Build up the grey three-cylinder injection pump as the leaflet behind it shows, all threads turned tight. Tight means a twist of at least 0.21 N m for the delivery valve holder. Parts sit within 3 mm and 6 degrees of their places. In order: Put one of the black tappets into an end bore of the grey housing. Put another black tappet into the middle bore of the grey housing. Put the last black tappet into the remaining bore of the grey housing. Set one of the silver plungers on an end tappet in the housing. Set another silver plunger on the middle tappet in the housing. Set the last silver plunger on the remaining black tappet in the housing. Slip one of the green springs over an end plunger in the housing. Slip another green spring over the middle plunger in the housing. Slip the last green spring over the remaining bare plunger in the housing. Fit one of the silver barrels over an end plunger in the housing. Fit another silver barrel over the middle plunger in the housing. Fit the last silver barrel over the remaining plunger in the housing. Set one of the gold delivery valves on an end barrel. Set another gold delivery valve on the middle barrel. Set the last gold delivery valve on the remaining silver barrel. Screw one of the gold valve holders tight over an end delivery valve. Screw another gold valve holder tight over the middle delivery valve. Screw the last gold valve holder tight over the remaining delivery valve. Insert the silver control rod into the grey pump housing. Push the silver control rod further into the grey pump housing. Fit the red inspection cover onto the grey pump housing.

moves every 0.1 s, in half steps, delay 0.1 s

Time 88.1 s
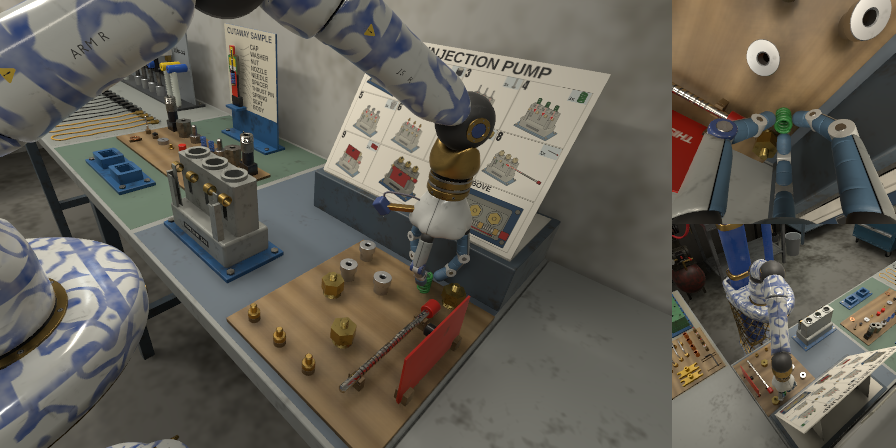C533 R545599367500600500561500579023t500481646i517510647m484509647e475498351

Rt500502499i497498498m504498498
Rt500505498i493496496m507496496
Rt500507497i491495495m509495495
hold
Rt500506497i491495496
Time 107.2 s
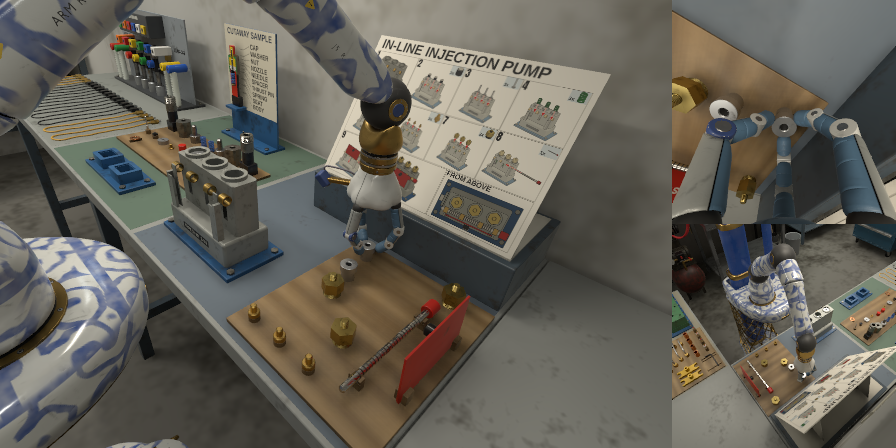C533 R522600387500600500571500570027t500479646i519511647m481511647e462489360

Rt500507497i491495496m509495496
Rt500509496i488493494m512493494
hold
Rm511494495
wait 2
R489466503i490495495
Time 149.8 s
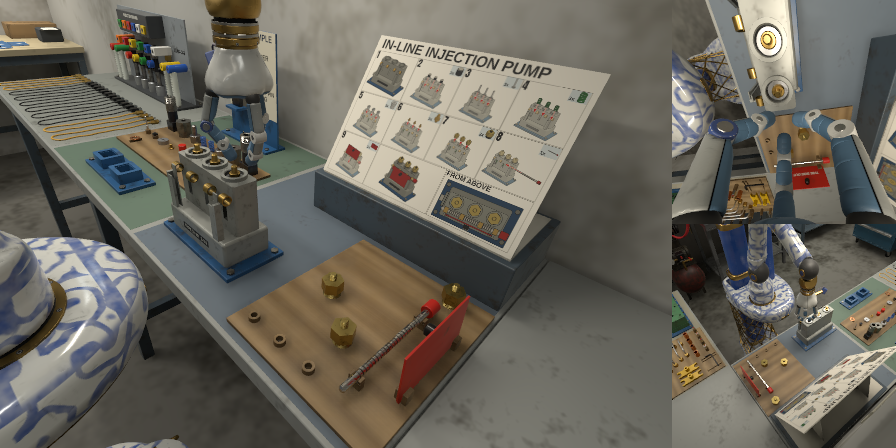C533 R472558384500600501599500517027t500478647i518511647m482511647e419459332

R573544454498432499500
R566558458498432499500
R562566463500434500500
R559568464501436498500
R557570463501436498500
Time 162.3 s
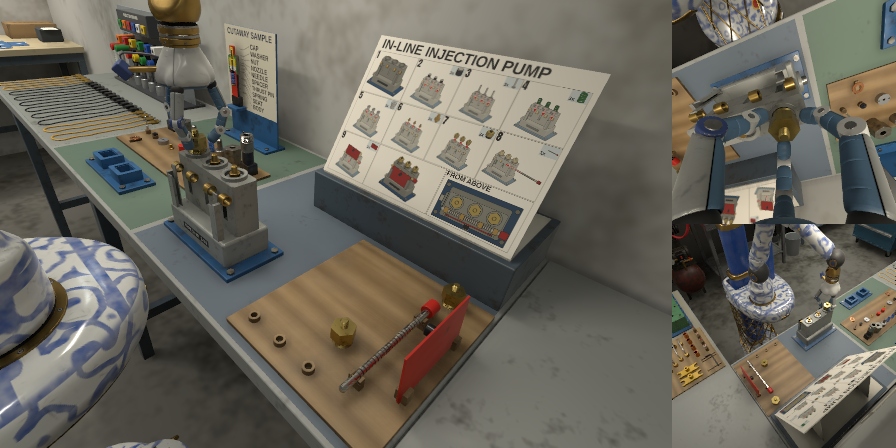C533 R442563410500600500498500600042t500471646i525514646m475514646e419461342

R500500500499394497500
R500500500500394500500
R500498500500394500500
R500498500498394499500
R500500500498394499500
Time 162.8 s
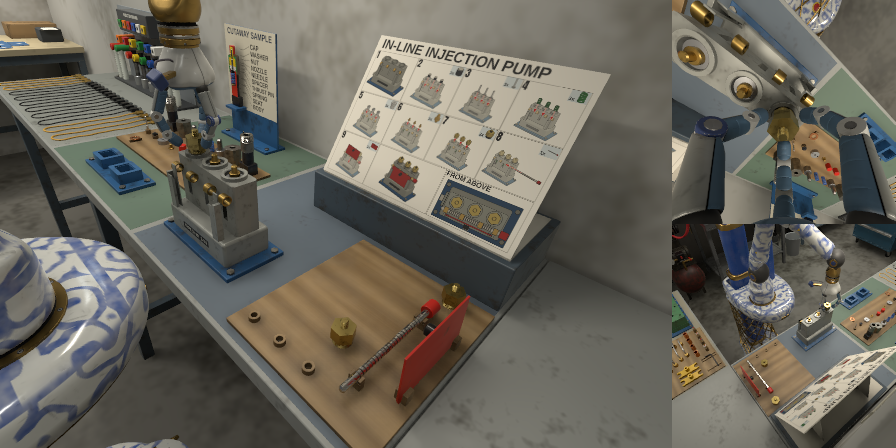C533 R442563410500600500414500551042t500471646i525514646m475514646e421461342

R500500500500394500500t500503500i496498500m503498500
R501500498500396500500
R501500498500412500500t500503500i496498500m503498500
R500500500500452500500t500503501i496498500m504498500
Rt500503500
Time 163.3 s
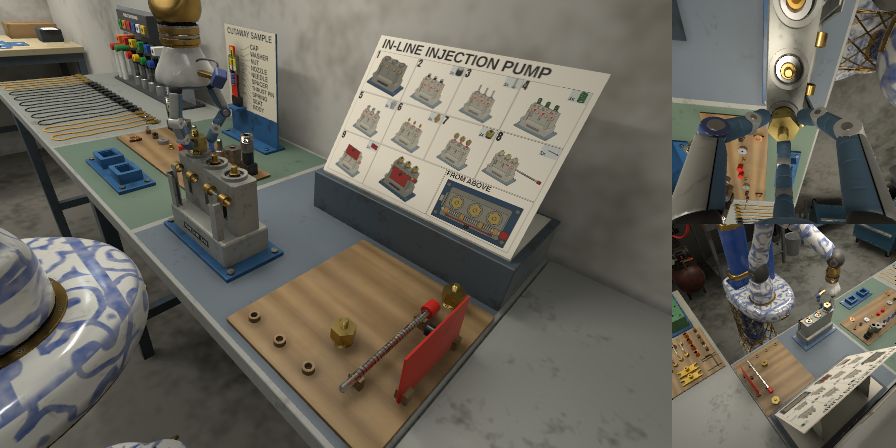C533 R442563410500600500409500458035t500474646i522512646m478513646e423461341

Rt500501500i499500500m501500500
Rt500505498i492496497m507496497
R500500500500518500500t500509497i488493494m511494495
R500500500500558500500t500509497i488493494m511494495
R500500500500592500500t500510496i486492493m512493494
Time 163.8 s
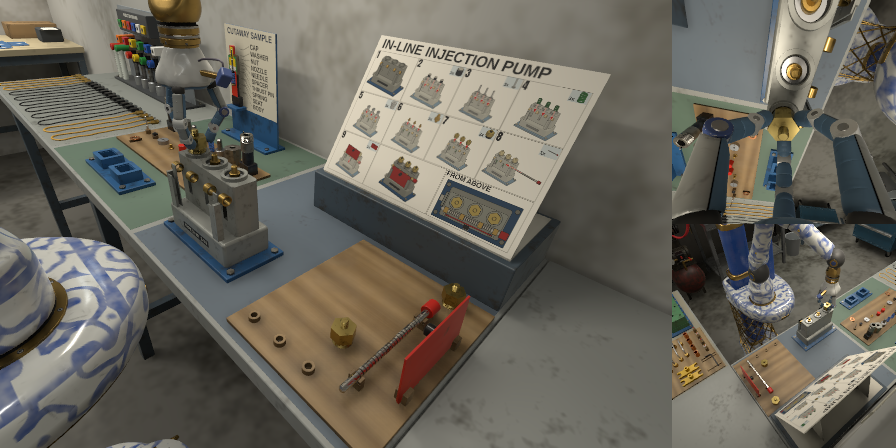C533 R442563410500600500410500457028t500477646i519511646m482511646e423461341

R500498500500606500500t500511495i485491492m513491493
R500498500502606501500t500512495i484491492m515491493
R500498500502606501500t500513494i482490490m516490491
R501498498500606500500t500514493i480489489m517489490
R501498498500606500500t500514494i481490490e488500505
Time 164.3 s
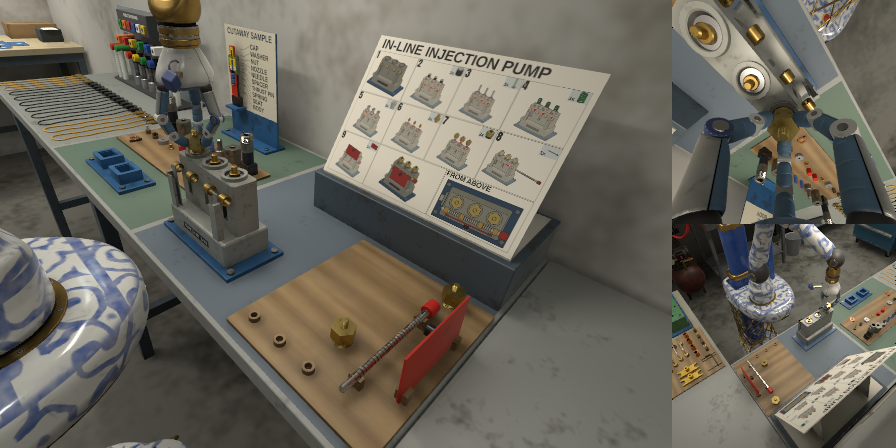C533 R442563410500600500413500549027t500478646i518510646m482511645e421461342

R500498500502606501500i482489490
R500498500502606501500t500513494
R501498498500606500500
R499498497500606500500
R499498497502606501500
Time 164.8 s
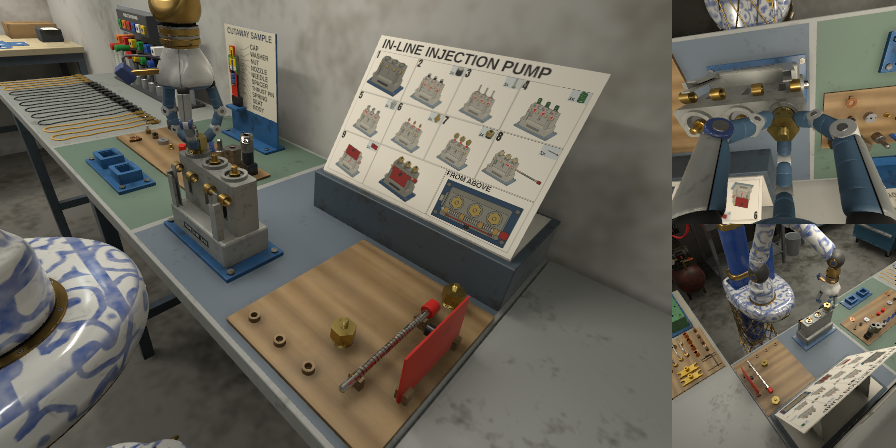C533 R442563410500600500496500600026t500478645i518510646m482511645e419461343

R499498497502606501500
R498498499502606501500
R498498499501606503500
R499498497501606503500
R498498499500606500500
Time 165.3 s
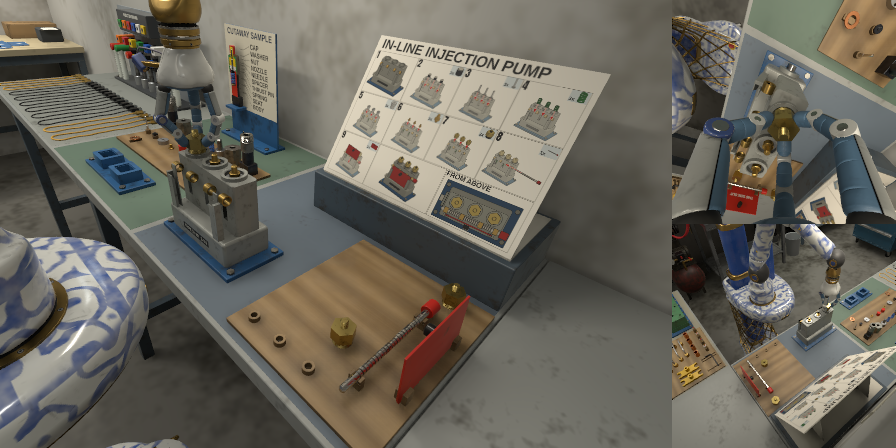C533 R443564410500600500583500556026t500478645i518511646m482511645e418461343

R498498499500606500500
R498498499500606500500
R498498499502606501500
R498498499502608501500
R498498499500606500500
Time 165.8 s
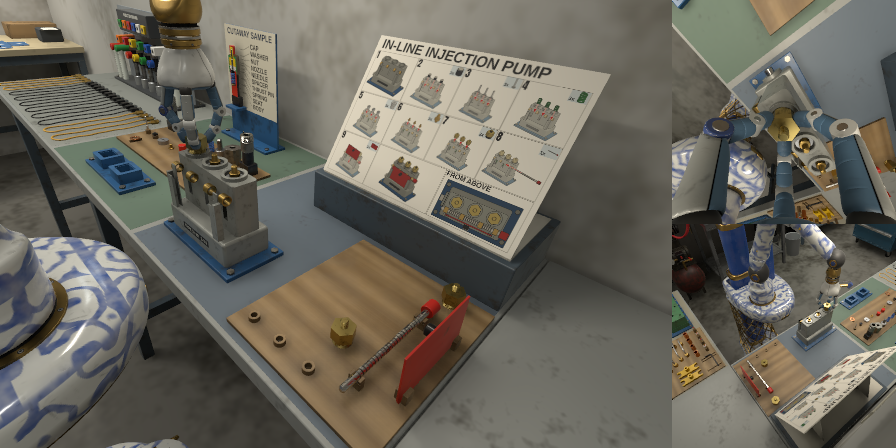C533 R443564410500600500591500459026t500478645i518510646m482511645e416461344

R498500499500606500500
R498500499500606500500
R498498499500606500500i480490489
R497498501502590501500t500508497i488494494m510493495
R497498501502550501500t500501499i498499499m502499499
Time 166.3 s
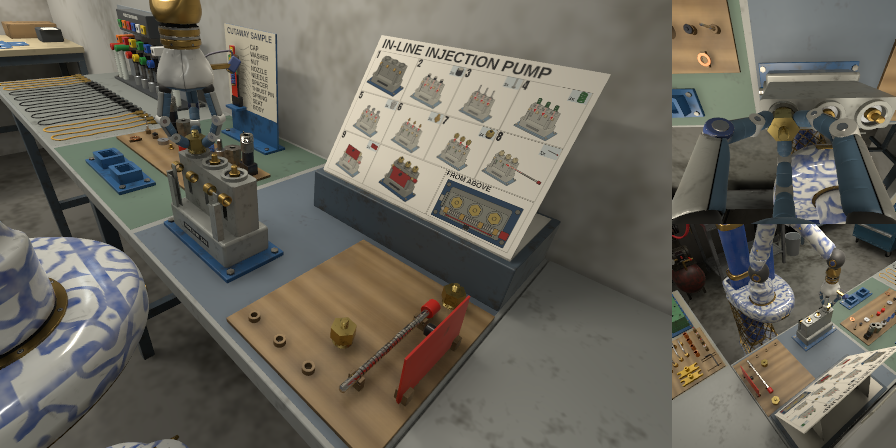C533 R443564410500600500514500401026t500478645i518510646m482511645e415461344

R498498499500514500500t500499500i501500500m499500500
Rt500499500i500501500m498500500
R500500500t500499500i501501500m498501500
Rt500498500i501501500m498501500
Rt500497500i502502500m497502500
Rt500498500m498501500
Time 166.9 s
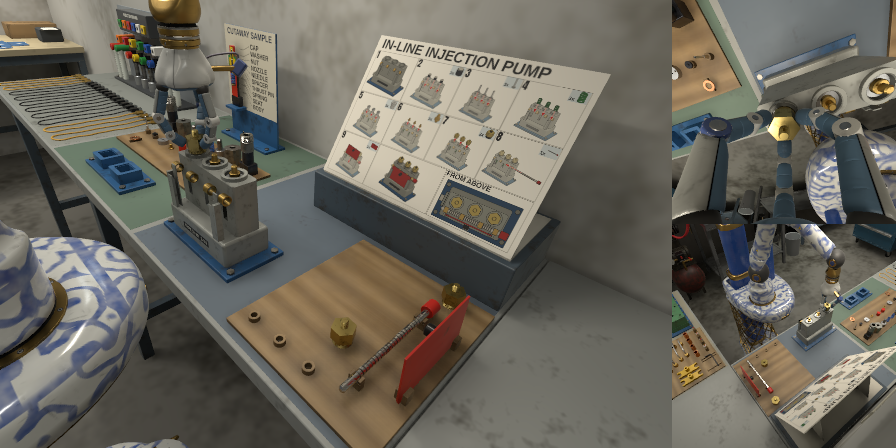C533 R442564410500600500492500400032t500475646i522511646m480512645e415461344

Ri502502500m498501500
R500500500500474500500t500499500i502501500m498501501
R500500500500432500500t500498501i502501500m497501501
R500498500500406500500
R500498500500400500500i501501500
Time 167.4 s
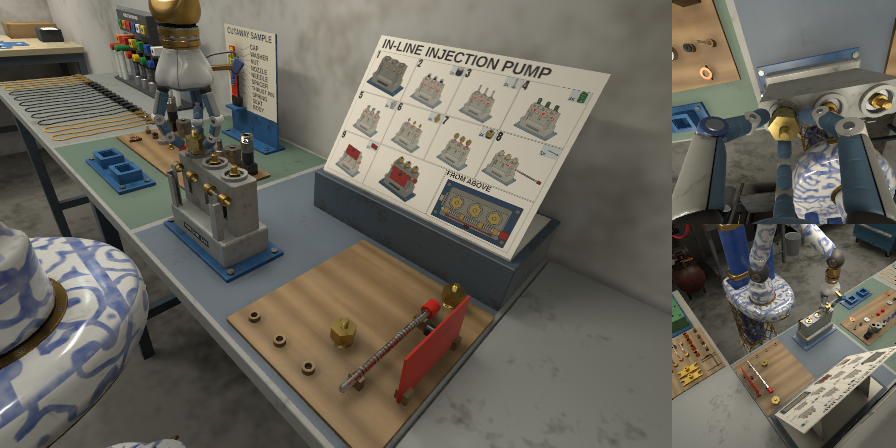C533 R442564410500600500517500401039t500473646i524514647m477514646e415461344

R500500500500400500500
R500500500498400499500
R502500501499400497500
R500500500500400500500
R501498498500398500500
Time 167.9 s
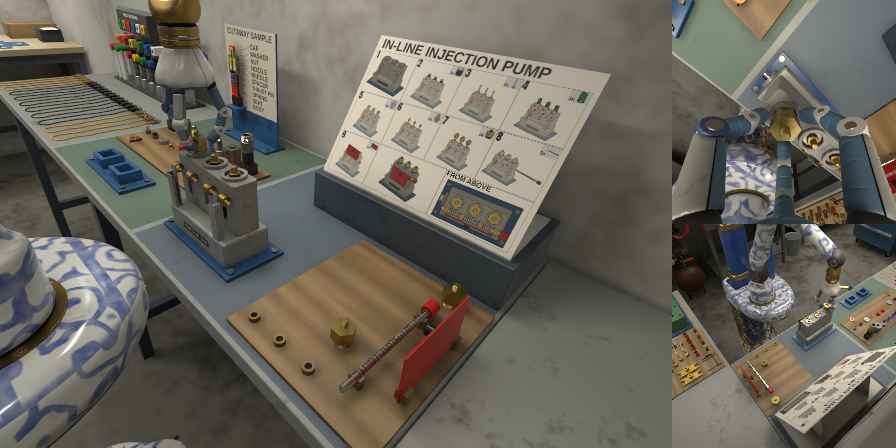C533 R442564410500600500590499457041t500471647i525514647m476514646e417461344

R500498500500400500500
R500500500500400500500
R500500500498400499500
R500500500498400499500
R500500500500398500500
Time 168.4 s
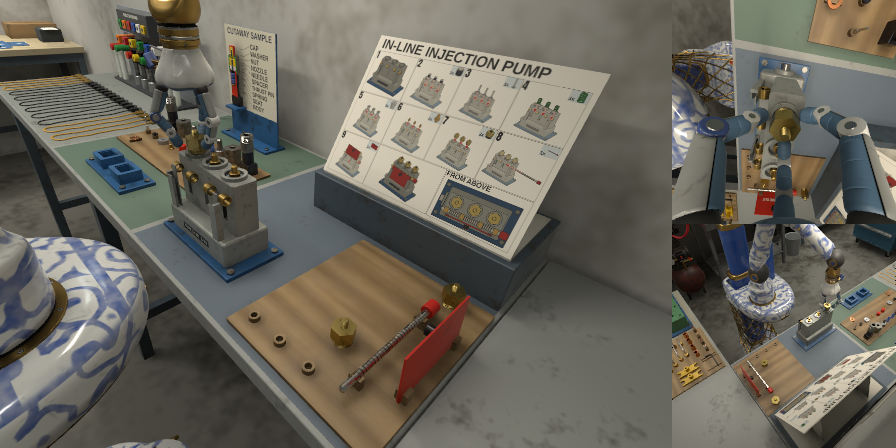C533 R442564410500600500587500550041t500471647i525515647m476514646e418461343

R502500501500398500500
R500498500498398499500
R500498500498400499500
R500500500500400500500
R501500498500400500500
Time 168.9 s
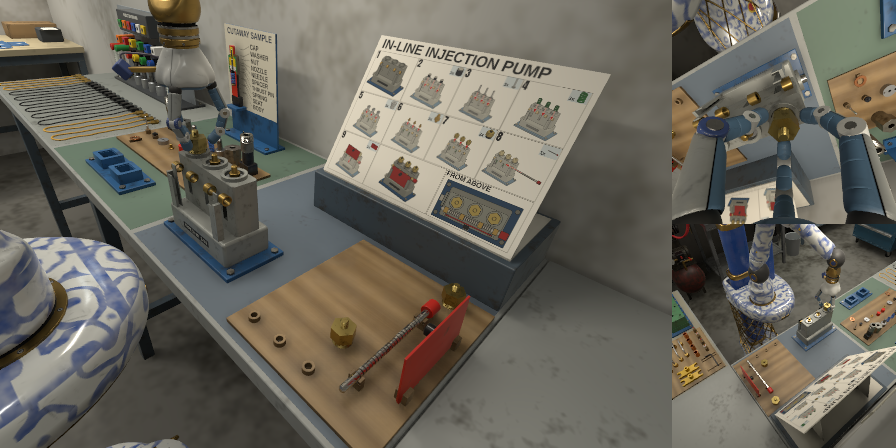C533 R442563410500600500507500600041t500471647i525515647m476514646e420461342

R500500500498400499500t500501500
R500500500498398499500t500505500i496498500m504498500e497500501
R500500500500400500500t500505500
R500500500500426500500t500505500i496498500m504498500
R502500501500466500500t500501500m501499500
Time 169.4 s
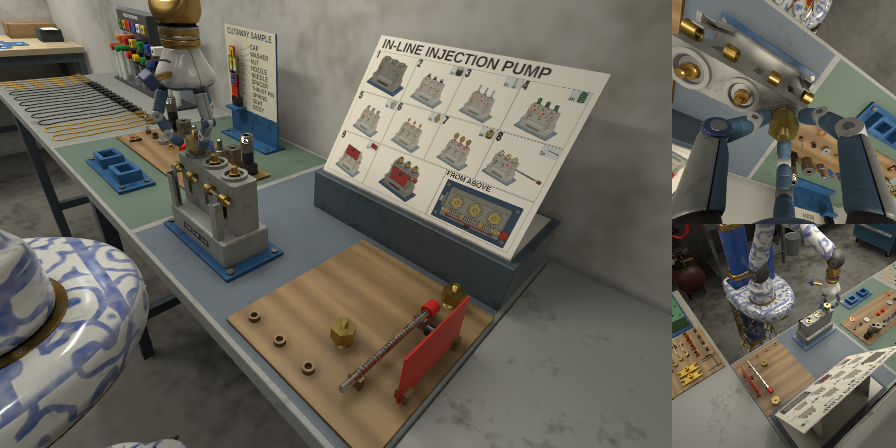C533 R442564410500600500423500563035t500475647i523513647m478513646e420461342

R500500500t500507497i492495497m507495497
Rt500513494i485491492m515491492
Rt500517492i481489489m519489489
R500498500500528500500i483490491m518490490
R500496500500568500500i483490491m518489490
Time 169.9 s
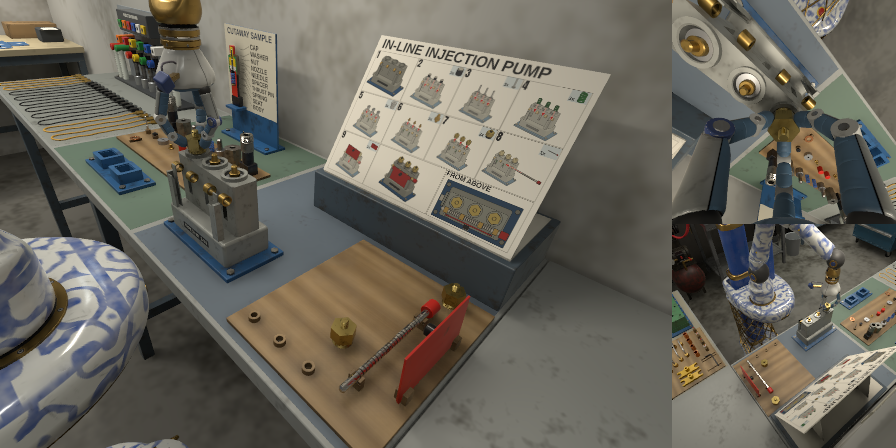C533 R442564410500600500414500551027t500479646i518511645m481511645e420461342

R498498499500594500500i482490490
R498498499500600500500t500514494i484491492m516490492
R498496499502600501500t500515493i482490490m518489490
R500498500502600501500i483490491
R500498500500602500500
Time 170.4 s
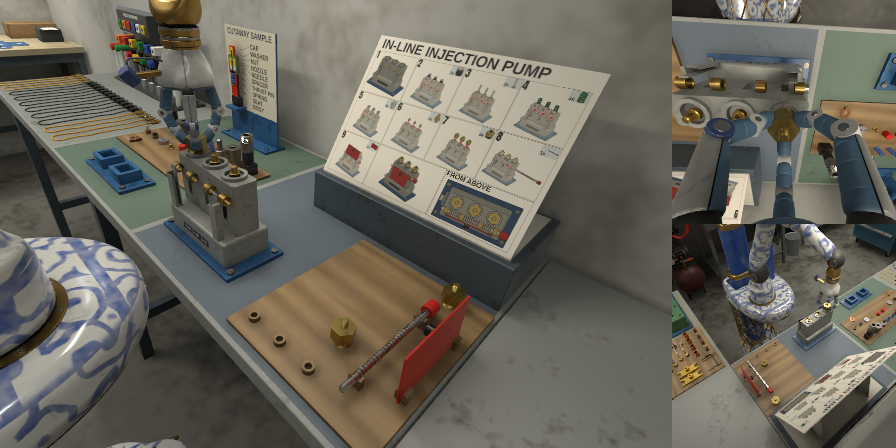C533 R442564410500600500479500598026t500479646i518511645m481511645e419461343

R500498500500602500500
R498498499502602501500
R498498499502600501500m517489491
R500498500502600501500
R500498500500600500500
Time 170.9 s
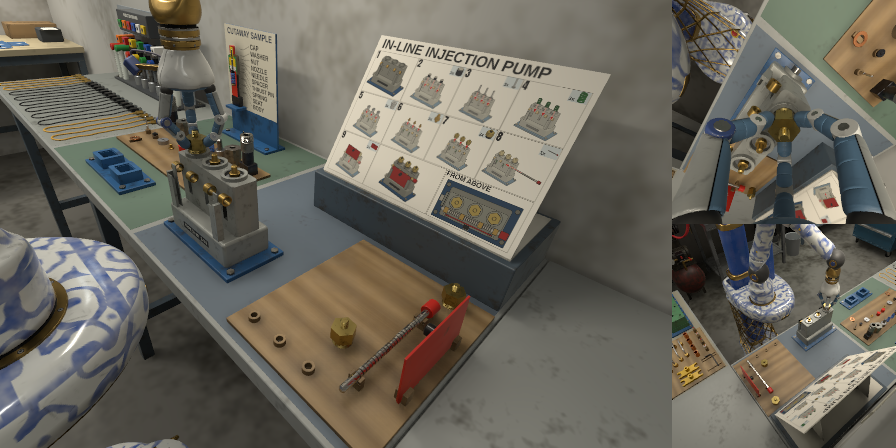C533 R442564410500600500569500573026t500479646i518511645m482511645e418461343

R498498499500602500500t500514494i484491491m516489491
R498498499502602501500
R500498500502600501500
R500498500500600500500
R498498499500602500500
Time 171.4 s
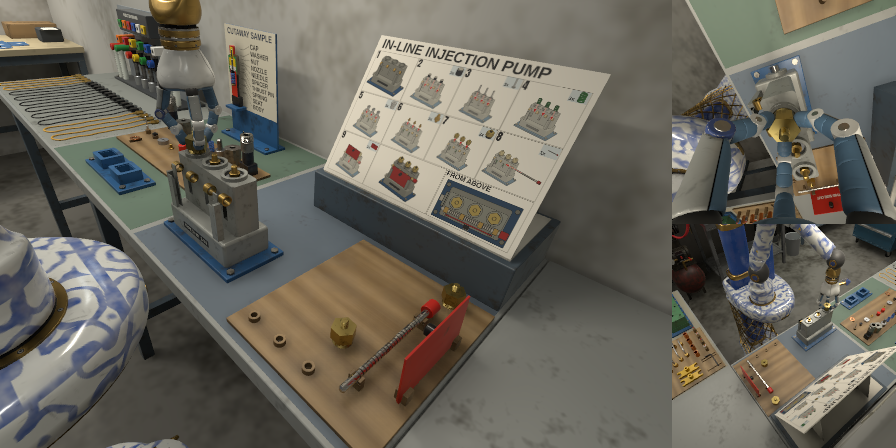C533 R442564410500600500599500485026t500479646i518511645m482511645e417461344

R498498499502602501500
R499498497502600501500t500512495i484491492m515489492
R499498497500600500500m514488492
R498498499500602500500i484492492m513489492
R498498499500600500500t500512495i485493493m512490493
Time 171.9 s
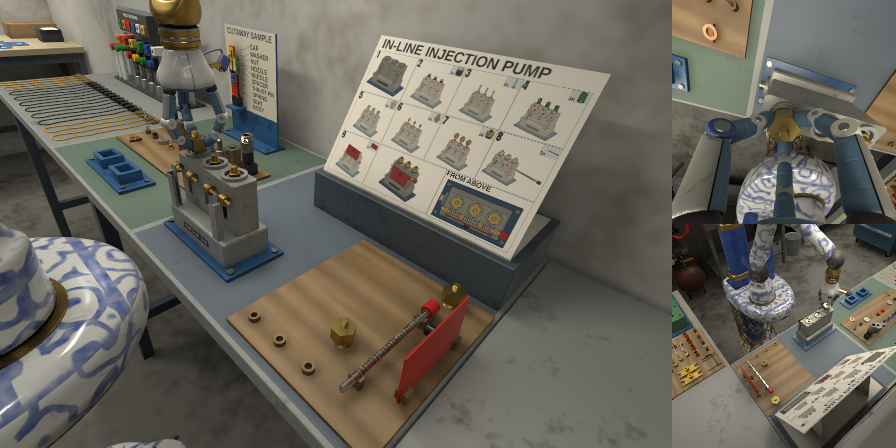C533 R442564410500600500544500410027t500479646i519510646m482511645e415461344

R498498499500574500500t500506498i493496497m506495497
R498498499500534500500t500500499i500499500m501500500
Rt500499500i501500500m499501500
Rt500499500i501501500m498501500
R500500500500500500500t500499500i501502500m498501500
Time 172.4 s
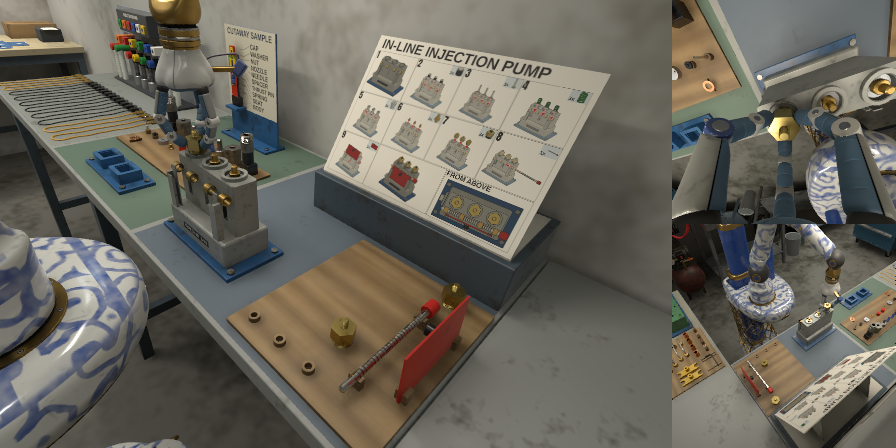C533 R442564410500600500492500400030t500477646i521511646m481512646e415461344

Rt500497500i502502500m497501500
Rt500497500i502502500
Rt500497500m498501500
R500498500500492500500t500497500i501501500m497501501
R500498500500456500500i501501500
R501500498500420500500i501501500
R501500498500404500500m498500500
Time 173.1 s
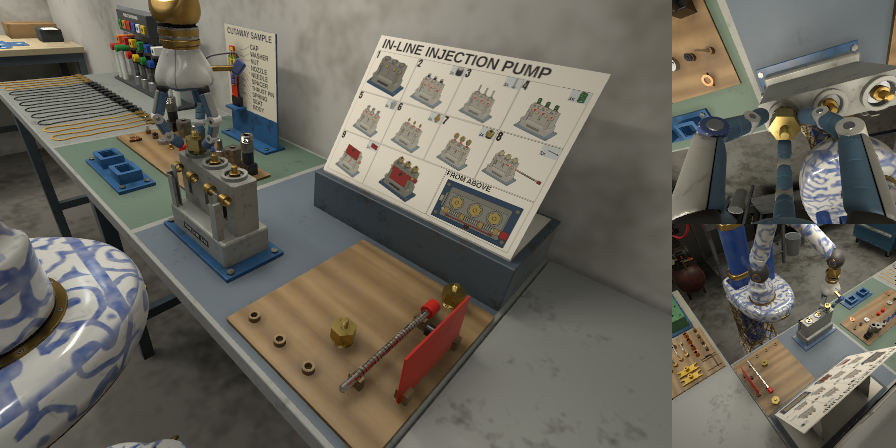C533 R442564410500600500507500400039t500472647i524513646m477514646e415461344

R500500500500400500500
R499500502500398500500
R500498500498398499500
R503498499498400499500
R502500501500400500500
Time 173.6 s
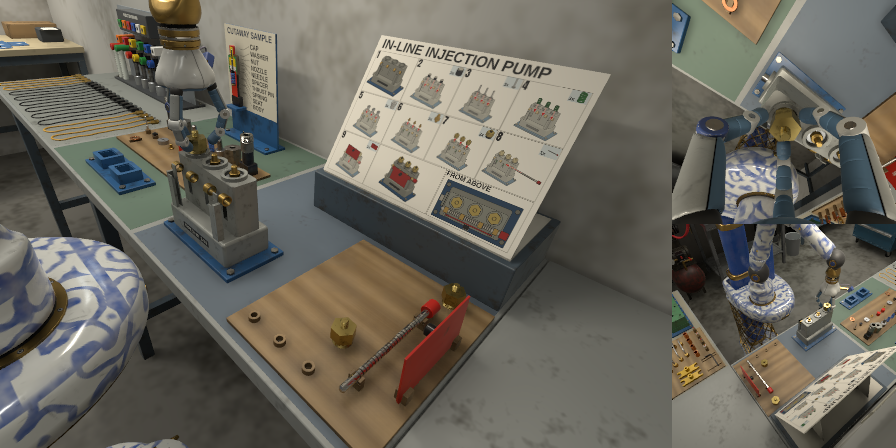C533 R442564410500600500585500447041t500471647i525514646m475514646e416461344

R500500500500398500500
R498500499500400500500
R500500500500400500500
R502500501500400500500
R500498500500400500500
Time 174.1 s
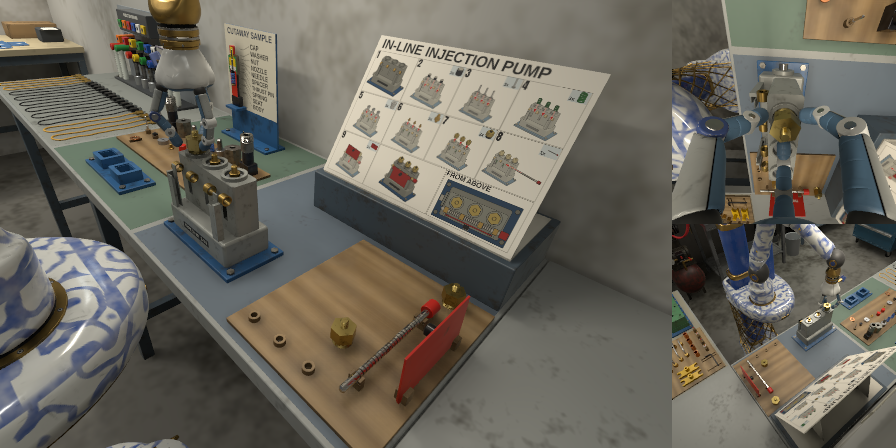C533 R442564410500600500592500540041t500471647i525514646m475514646e418461343

R500498500498400499500
R500500500498398499500
R500500500500400500500
R501500498500400500500
R500500500500398500500
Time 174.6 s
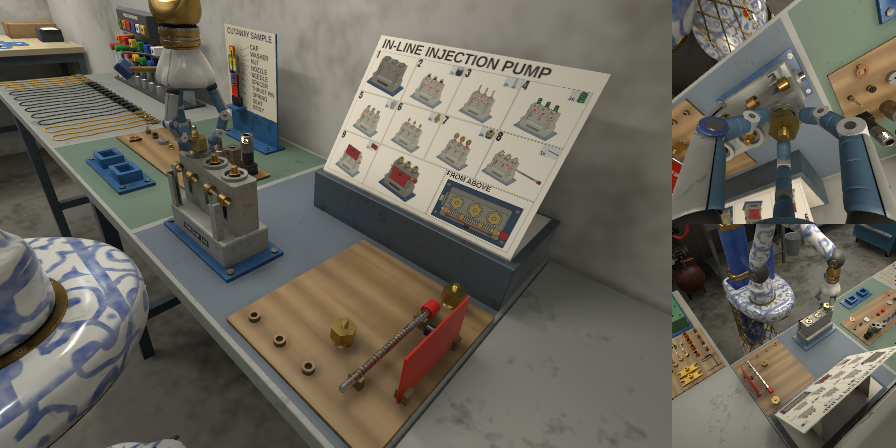C533 R442564410500600500520500598041t500471647i525514646m475514646e419461343

R500500500498398499500
R500500500499400497500t500503500i498499500m502499500
R500500500500400500500t500505500i496498500m504498500e498500499
R500498500500406500500t500505500
R500498500500442500500t500505500i496498500m504498500
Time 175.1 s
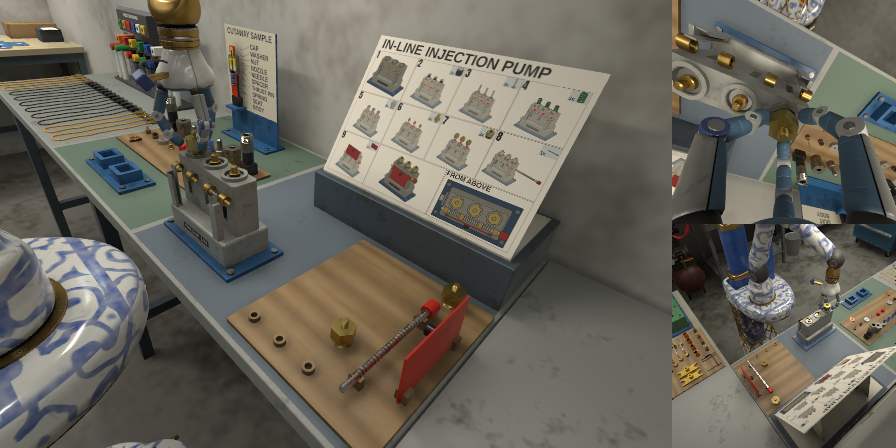C533 R442564410500600500430500572037t500474647i523513646m476513646e420461342

Rt500501500i499500500m501500500
R500500500500498500500t500505497i494496497m506496497
Rt500511495i487492493m513492493
R500500500500508500500t500507497i492495496m508495496
R500498500500542500500t500509496i490495495m511494495
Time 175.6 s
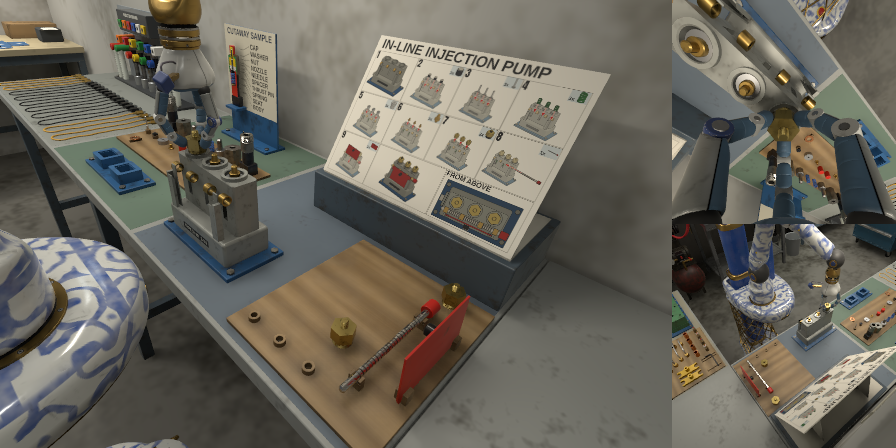C533 R442564410500600500414500551028t500478646i518510645m481511645e420461342

R500498500500580500500t500512495i486493493m514492493
R500498500500598500500t500515493i483491491m517490491
R500498500502600501500t500516492i480489489m519488489
R500498500502600501500t500518491i478488487m521486487
R500498500500600500500i478488487m522486487
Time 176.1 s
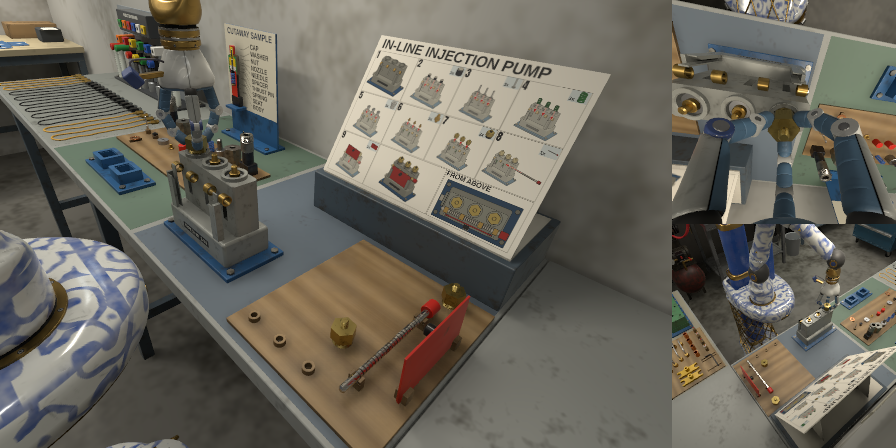C533 R442564410500600500468500595026t500479645i518510645m482511645e420461343

R500498500500600500500
R500498500502602501500
R498498499502602501500
R498498499502600501500m521486488
R500498500500602500500
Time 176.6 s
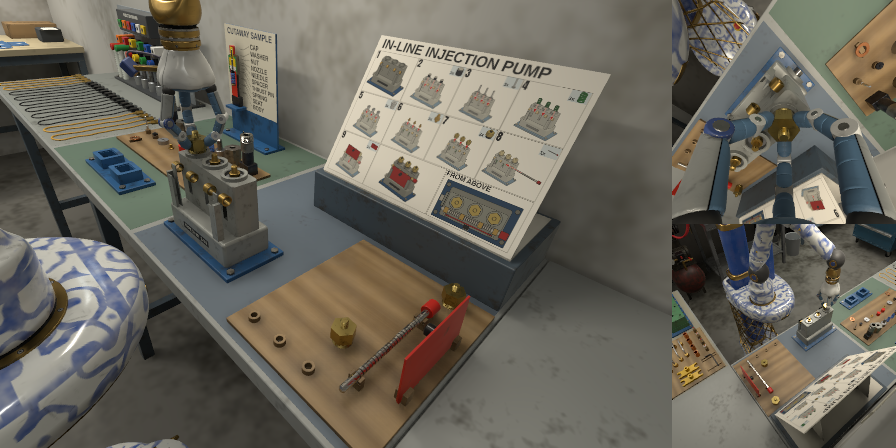C533 R442564410500600500559500580026t500479645i518510645m482511645e418461343

R501498498500600500500
R499498497502600501500t500517492i479489488m520486488
R499498497502602501500
R498498499502602501500
R498498499500602500500
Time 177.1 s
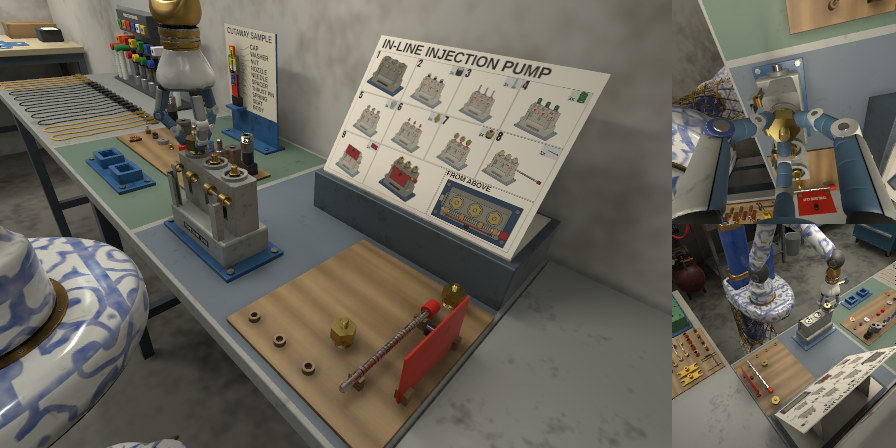C533 R443564410500600500600500497026t500479645i518510645m482511645e417461344

R498498499500600500500t500515493i480489489m519486489
R498498499502602501500
R499498497502602501500
R498498499500600500500
R498500499500600500500i480490489m517487490
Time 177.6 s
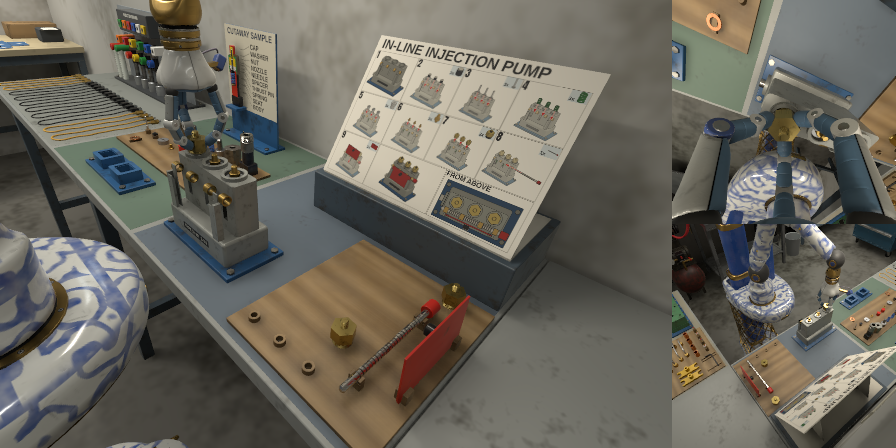C533 R443564410500600500554500416026t500479645i519510645m482511645e416461344

R498500499502594501500t500512495i485493492m513490493e488500505
R498498499502560501500t500504499i495497498m505497498
R498498499500520500500t500499500i501500500m500501500
Ri501501500m499500500
Rt500499499i501501500m498500500
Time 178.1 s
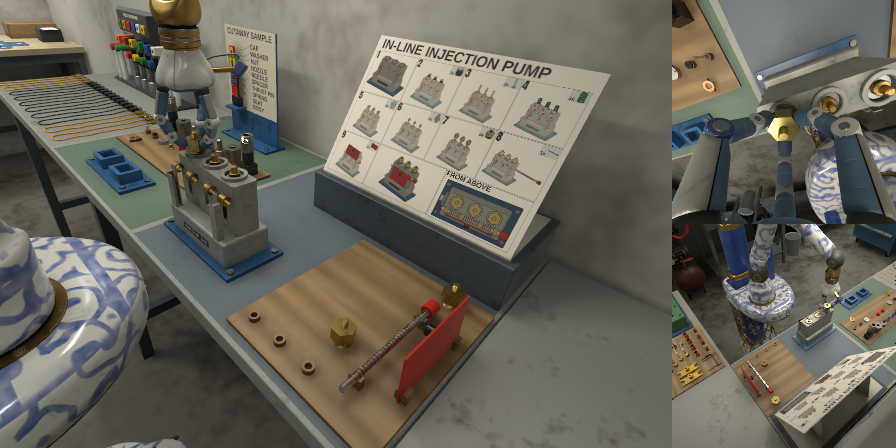C533 R443564410500600500492500400029t500477646i520510646m482512645e414461345

R500500500500500500500t500498500i501501500m498501500
Rt500497500i501502500m497501500
R500500500
R500500500500490500500i501502500m498501500
R500500500500452500500t500498500i502502500m498501500
R500500500500416500500m498501501
R500498500498402499500t500498501i502501501m498501501
